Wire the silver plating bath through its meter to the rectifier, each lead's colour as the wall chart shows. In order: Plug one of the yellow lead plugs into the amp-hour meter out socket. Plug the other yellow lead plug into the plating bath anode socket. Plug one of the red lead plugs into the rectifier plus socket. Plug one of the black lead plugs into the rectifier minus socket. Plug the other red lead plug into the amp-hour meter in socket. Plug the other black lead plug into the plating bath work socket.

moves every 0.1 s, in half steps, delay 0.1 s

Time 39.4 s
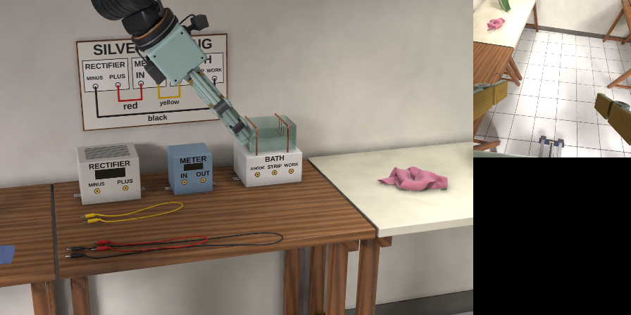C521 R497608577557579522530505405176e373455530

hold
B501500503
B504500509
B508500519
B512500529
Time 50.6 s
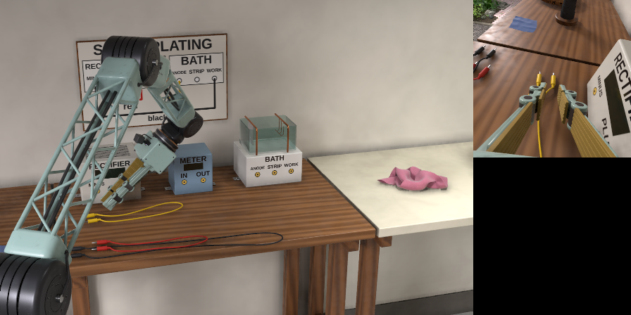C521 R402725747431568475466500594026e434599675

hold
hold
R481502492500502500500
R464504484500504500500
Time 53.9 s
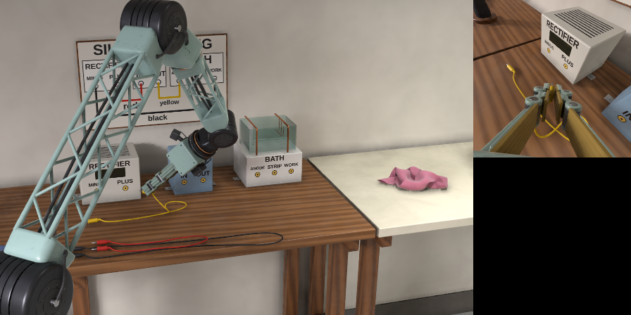C521 R437715751437567539553501585011e454571646

R571498520500540496500
R569502522500540496500
R570504526500542496500
R572504528500542498500
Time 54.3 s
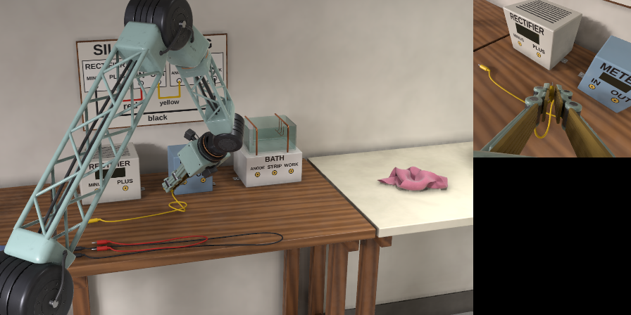C521 R451715755449568553572501569011e456569643

R568504530502542498500
R567506534502542496500
R561508541502542496500
R556510546500540496500
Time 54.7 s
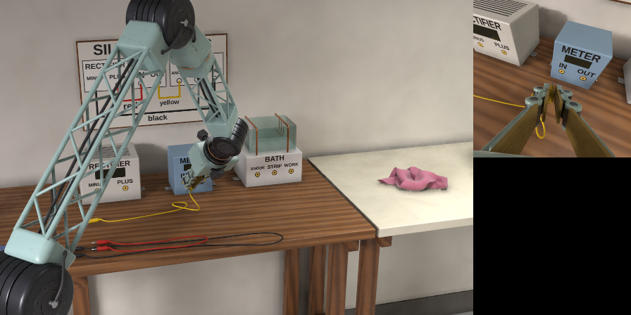C521 R466716761465568565589502546011e457568641

R542514549500532496500
R530514549502522496500
R513512543502514496500
R502508532502506498500
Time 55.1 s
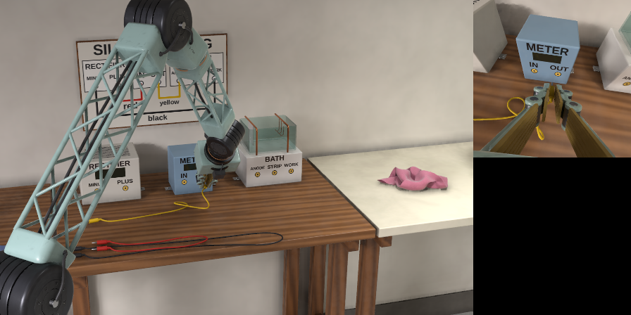C521 R475719770481568570597501525011e455571645

R496504519
hold
R498498502
hold
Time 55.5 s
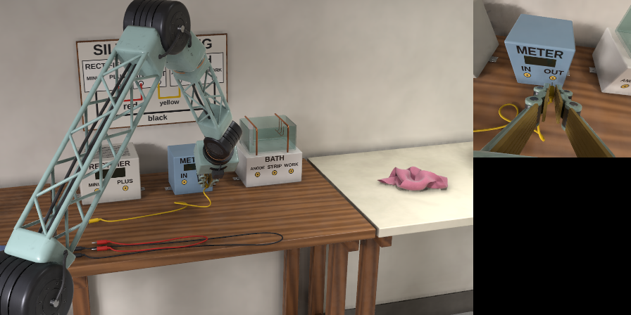C521 R476720775483568571597500523011e454572647

hold
hold
R499500506
R497502512
R496502517
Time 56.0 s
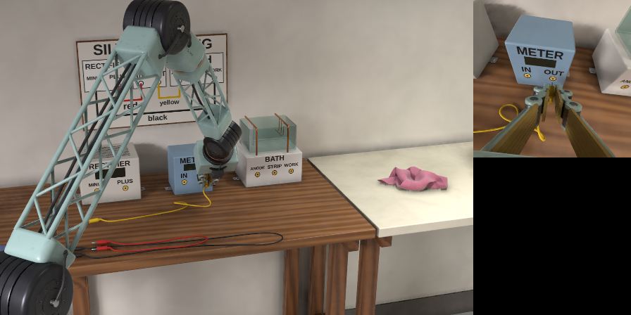C521 R475720775483568571597500523011e454573647

R496500515
R496500515
R496500517
R496500519
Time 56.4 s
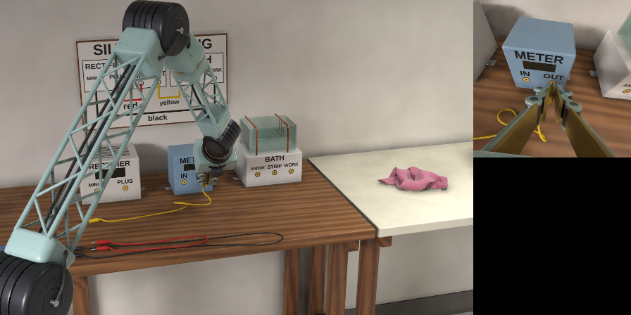C521 R475720778483568571597500523011e453574649

R494500521
R494500519
R494500521
R496500519
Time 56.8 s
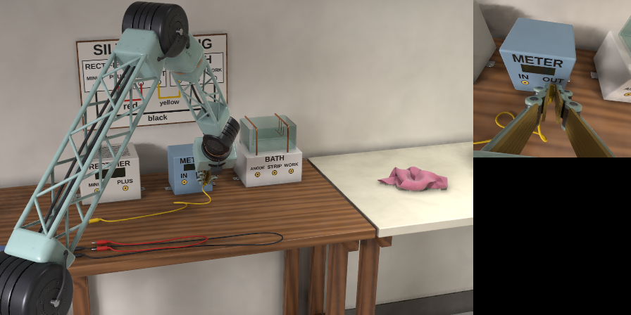C521 R474720781483569570597500523011e453575650

hold
hold
R498500504
R500498500
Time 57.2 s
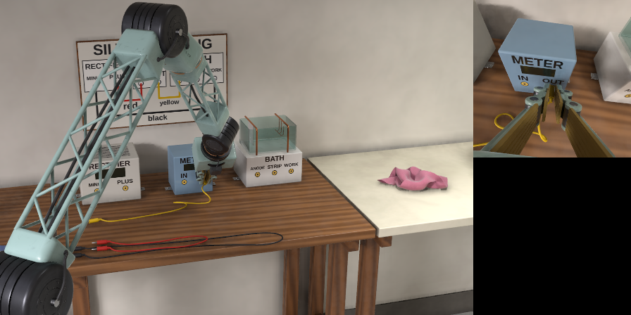C521 R474720781484569571597500523011e452575650

R500500498
R500498498
hold
hold
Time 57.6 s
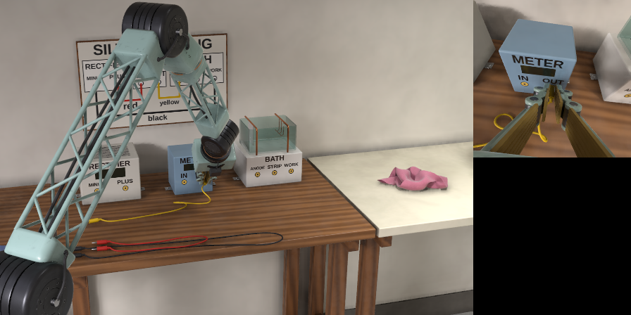C521 R474720781483569571597500523011e452575650

hold
R500500498500500500516
hold
hold
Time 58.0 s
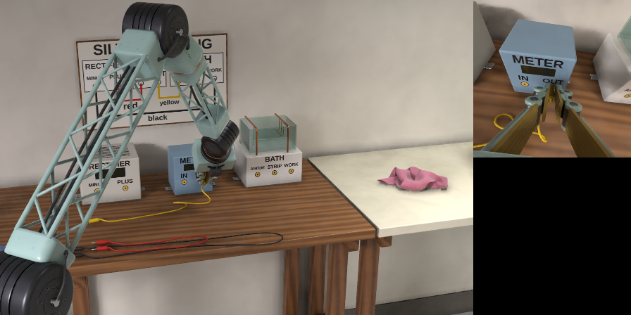C521 R474720781483568572597500523011e453575650

hold
R500500500
hold
R499494494
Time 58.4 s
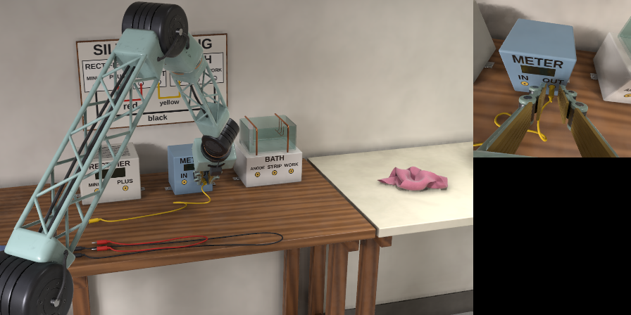C521 R474720781484568571597500523027e453575650

R497482478
R492470463500494500500
R479468456500480500500
R469476457500468500500
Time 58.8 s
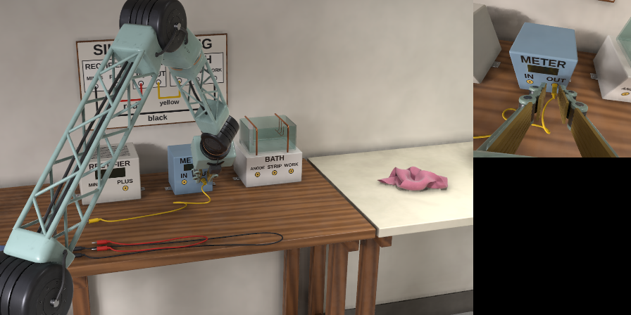C521 R473716776482568571597499525027e452571647

R461482458498462502500
R457486461498460502500
R453488463498460502500
R450492468498460502500
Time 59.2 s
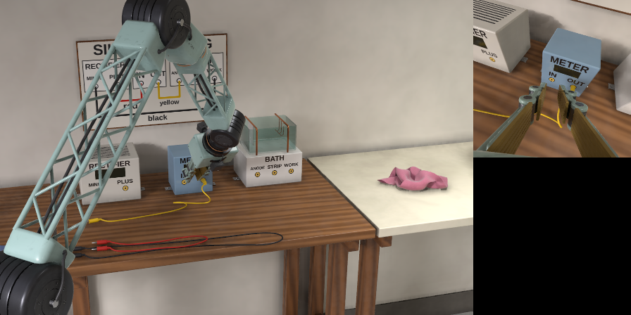C521 R464712767465568564587498549027e454568643

R450496468498460502500
R450498468498460502500
R448498470498460502500
R446500472498458502500
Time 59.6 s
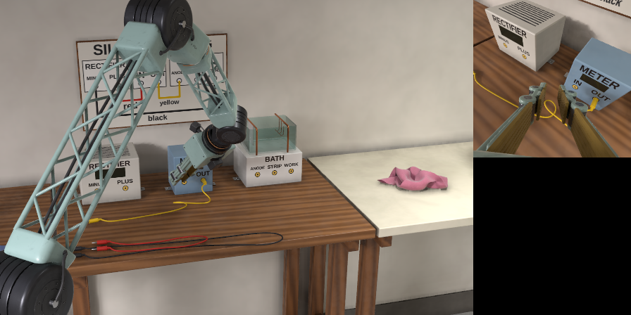C521 R454711760450568553571498570027e455569643

R446502472498458502500
R448504472498460502500
R447506474498460502500
R445508474498460502500
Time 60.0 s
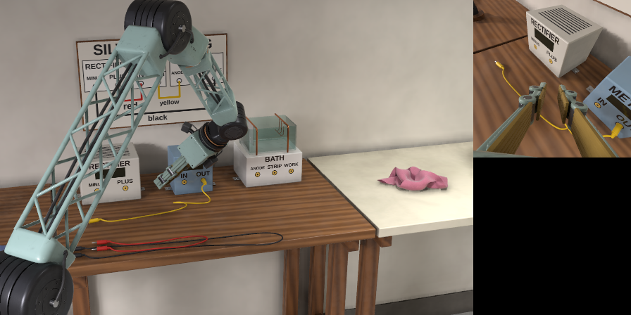C521 R441711754436569534546498589027e454573648

R445508476498460502500
R447508474498462502500
R447512476498462502500
R447512476498460502500
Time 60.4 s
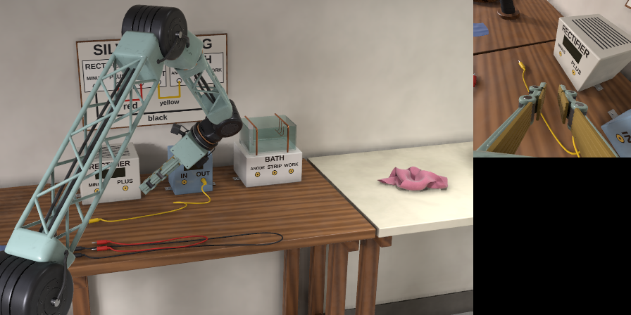C521 R430713748429569516521499598027e451578654

R447514478498460502500
R445514478498462502500
R447516478498462502500
R447520478498462500500
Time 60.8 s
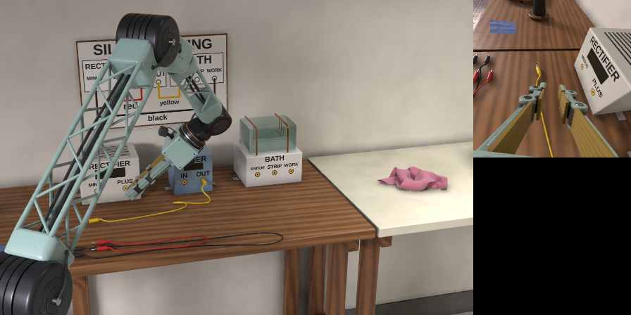C521 R420715744427569498496499600027e447583659

R449524482498462500500
R449524482498464502500
R458528485498468502500
R466524486500476502500
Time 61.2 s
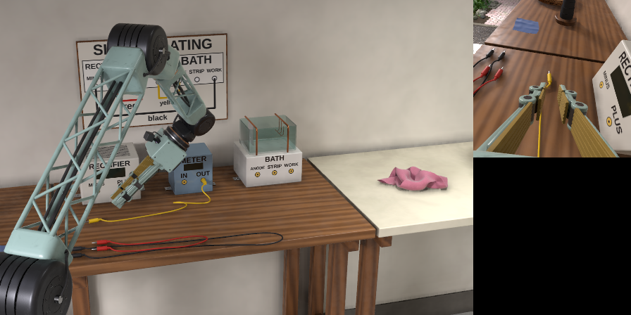C521 R409720740431569479470500595027e440590668

R475524491500486500500
R483520494
R494512497
hold
